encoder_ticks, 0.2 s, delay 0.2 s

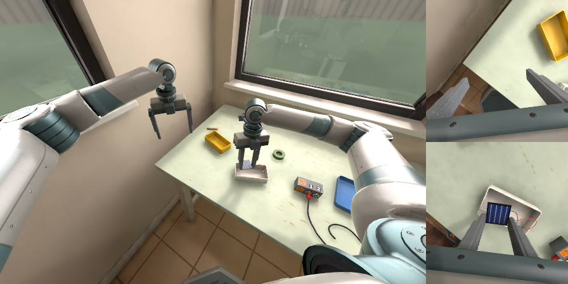R joints 66 55 -68 118 86 -100 68, 489 -295 89, -13 2 -99, -12 -99 0, 49. L joints 89 8 -81 71 86 -98 63, 682 -21 192, 0 0 -100, 0 -100 0, 128. Torso joints 714. Camera 135 -27 624, 70 -22 -69, -30 -95 0
2796,2672,1272,3392,3022,905,2822,49,3063,2135,1127,2860,3029,931,2770,128,714

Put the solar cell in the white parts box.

2747,2665,1244,3369,2954,948,2728,43,3063,2135,1127,2860,3029,931,2770,128,714
